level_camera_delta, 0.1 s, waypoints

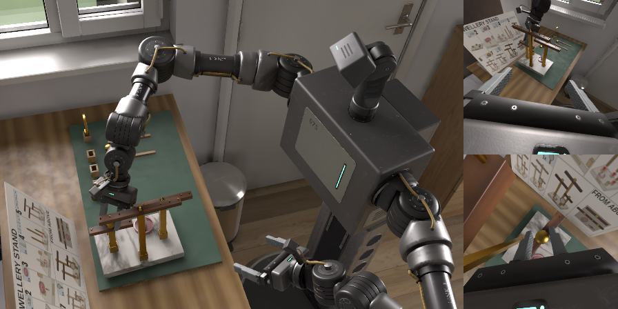R -216 1315 846, -13 90 -40, -95 0 31, 33. L 160 1146 670, -69 46 56, 67 13 73, 110. Base. Camera 1503, 7 76 65, 100 -9 0

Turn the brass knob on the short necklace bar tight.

R499501501500453500500 L500500500 B500500500
